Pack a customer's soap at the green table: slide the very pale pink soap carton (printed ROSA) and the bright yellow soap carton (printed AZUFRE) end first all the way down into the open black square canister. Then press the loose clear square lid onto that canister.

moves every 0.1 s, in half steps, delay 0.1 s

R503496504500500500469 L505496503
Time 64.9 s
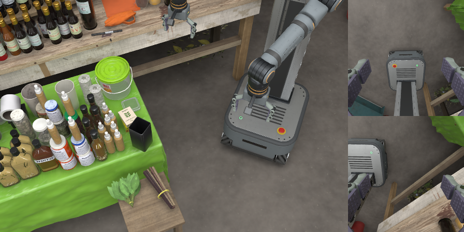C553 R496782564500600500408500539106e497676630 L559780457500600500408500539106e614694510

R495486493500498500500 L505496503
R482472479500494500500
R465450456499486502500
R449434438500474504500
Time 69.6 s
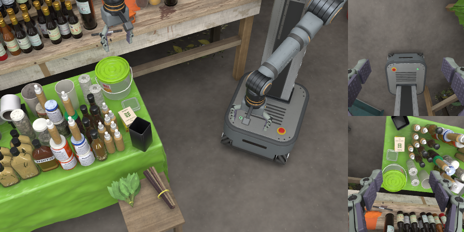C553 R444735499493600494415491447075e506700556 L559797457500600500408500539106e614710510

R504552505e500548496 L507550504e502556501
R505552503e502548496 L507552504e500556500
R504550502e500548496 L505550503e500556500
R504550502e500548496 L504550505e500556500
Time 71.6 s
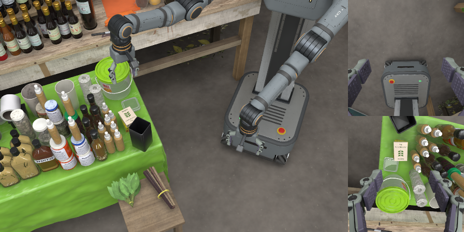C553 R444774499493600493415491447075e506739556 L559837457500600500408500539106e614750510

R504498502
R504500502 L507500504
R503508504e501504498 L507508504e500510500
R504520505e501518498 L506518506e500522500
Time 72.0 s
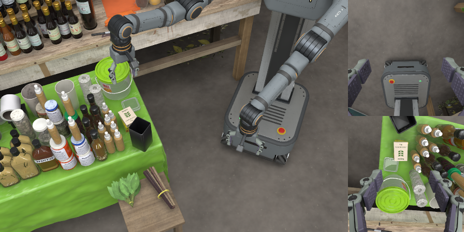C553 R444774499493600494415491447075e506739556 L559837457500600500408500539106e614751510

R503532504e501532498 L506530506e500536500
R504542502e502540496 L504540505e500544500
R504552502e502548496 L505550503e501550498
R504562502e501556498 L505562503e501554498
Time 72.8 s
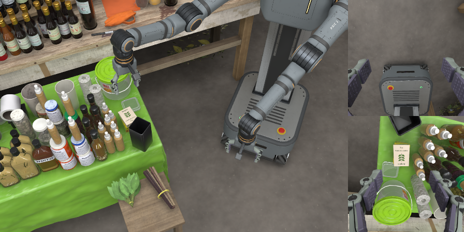C553 R444793499493600494415491447075e506757556 L559855457500600499408500539106e614768509

R505552503e501552498 L505554503e502556501
R504552502e502550496 L505554503e502556501
R504552502e502550496 L504552502e500556500
R504552502e502550496 L503550504e500556500
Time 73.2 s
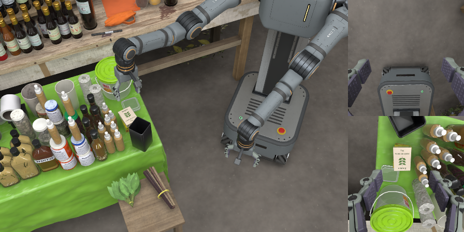C553 R444802499493600493415491447075e506767556 L559865457500600500408500539106e614778509

R504554502e501552498 L503552504e500556500
R504552502e501550498 L504552502e500556500
R504552502e501550498 L505552503e502556501
R504552502e501550498 L505552503e502556501
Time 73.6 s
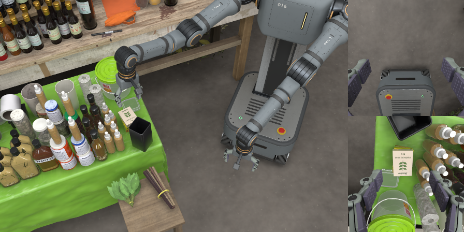C553 R444811499493600493415491447075e506775556 L559874457500600499408500539106e614785509

R504552502e501550498 L505550503e500556500
R504554502e501552498 L503552504e500556500
R504552502e501552498 L504552502e500556500
R504550502e501550498 L503550504e500556500
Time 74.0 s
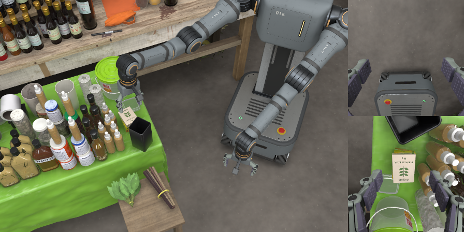C553 R444822499493600493415491447075e506787556 L559885457500600500408500539106e614798509

R504542502e500546496 L504544502e500556500
R504532502e500538496 L504532502e501552503
R504520502 L505520503e501536503
R504510502 L504508505
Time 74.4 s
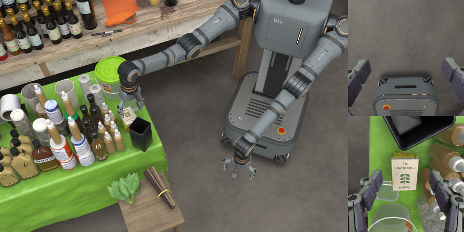C553 R444830499493600493415491447075e506795556 L559893457500600500408500539106e614807510

hold
hold
hold
hold
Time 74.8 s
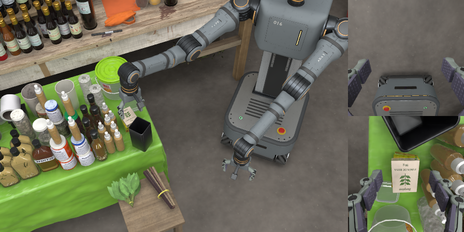C553 R444831499493600494415491447075e506795556 L559894457500600500408500539106e614807510

hold
R504510502502500501500
R503526499504500502500
R504550497507500504500
R502564496509502505500
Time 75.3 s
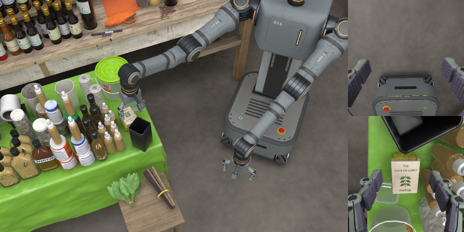C553 R444834499493600495415491447075e507796555 L559894457500600500408500539106e614807510

R501562498
R500548500
R502530501499500502500
R502518501
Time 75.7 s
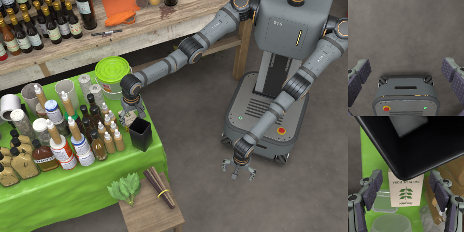C553 R444845498491600499415492448075e508797554 L559894457500600500408500539106e614807510

hold
hold
hold
R504498505500500500481
hold
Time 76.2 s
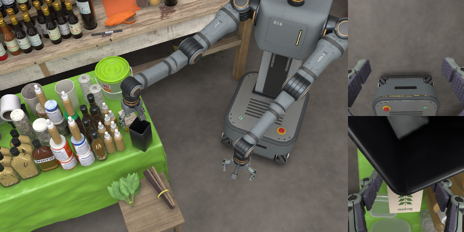C553 R443846498491600498415491448075e508797554 L559894457500600500408500539106e614807510

hold
R504496502
hold
hold
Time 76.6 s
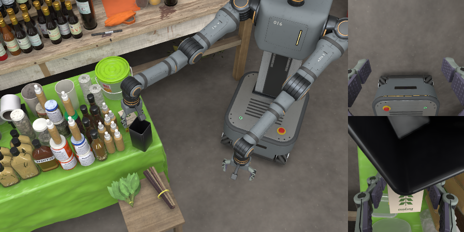C553 R443847498491600498415491448060e508797554 L559894457500600500408500539106e614807510

hold
R504496502500500500495
hold
hold
hold
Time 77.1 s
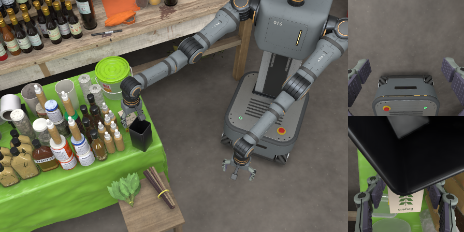C553 R443847498491600498415492448060e508797554 L559894457500600500408500539106e614807510

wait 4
R504496502
hold
hold
hold
R504484502
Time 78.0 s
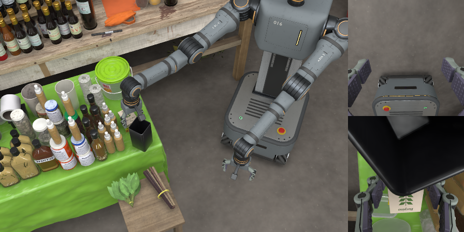C553 R443847498491600498415492448060e508796554 L559894457500600500408500539106e614807510

R504470502497500501500
R504452502487506502500
R504442502477512501500
R504440502468518501500
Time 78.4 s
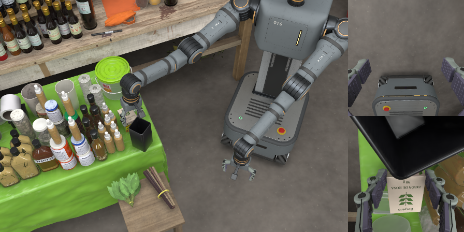C553 R443840497490599492414487451060e507800557 L559894457500600500408500539106e614807510

R503442499462520498500
R503446499460520499500
R504448497460520499500
R504448497460520499500
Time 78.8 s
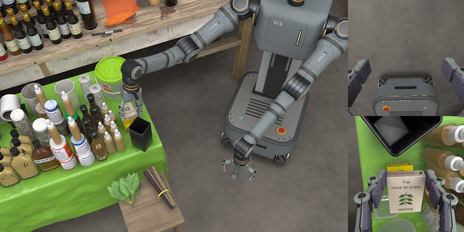C553 R443831497488595471409478466060e504807567 L559894457500600500408500539106e614807510

R504448497460520499500
R502446496457520499500
R502446496457522499500
R504446497457522499500
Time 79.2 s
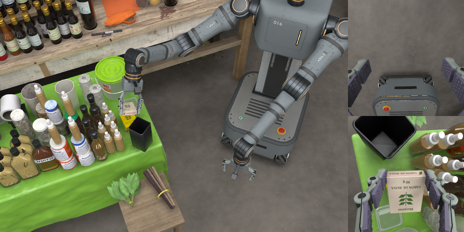C553 R444822496483585450405472484060e500811580 L559894457500600500408500539106e614807510

R505446496460520499500
R506446494460520499500
R505446491460520499500
R507446490459520500500
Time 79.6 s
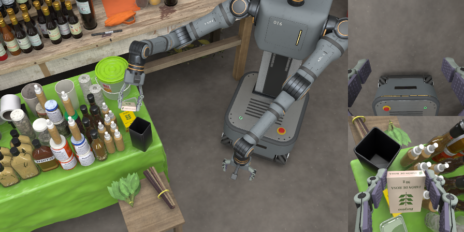C553 R444813495476570433404471504060e498811593 L559894457500600500408500539106e614807510

R507446490459520500500
R508448489459520500500
R510450485459520500500
R516452479459520500500
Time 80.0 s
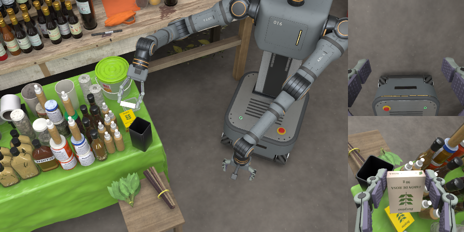C553 R445805493468554423406474521060e496809602 L559894457500600500408500539106e614807510

R520456477459520500500
R522464471459520500500
R524476468459520500500
R525488463459520500500
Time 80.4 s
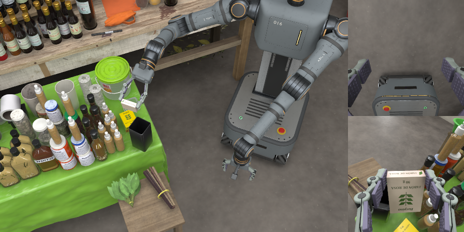C553 R448798487456531416410483540060e498812606 L559894457500600500408500539106e614807510

R527498462459520500500
R526508464459520500500
R524516468462520500500
R522524473470516500500
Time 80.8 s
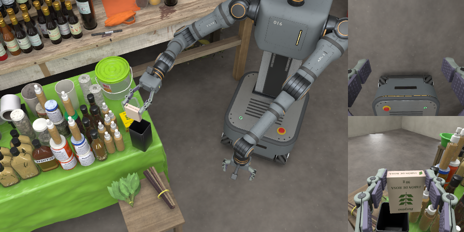C553 R453799480446510417416495554060e506825599 L559894457500600500408500539106e614807510

R518528480481510501500
R513522489490506501500
R506510497496502500500
hold
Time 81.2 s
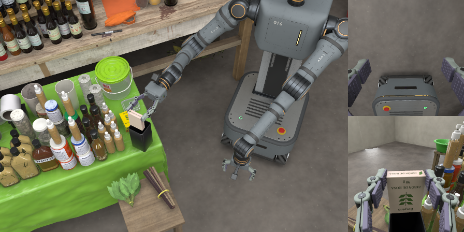C553 R455804477442503419419500558060e513832595 L559894457500600500408500539106e614807510

hold
hold
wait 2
R499496502
hold
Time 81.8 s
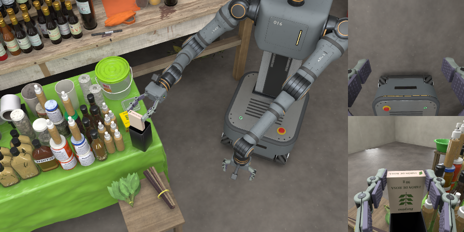C553 R455804477442503419419500558060e513832595 L559894457500600500408500539106e614807510

hold
R502496501
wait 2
R502504501
R501512503501500498500
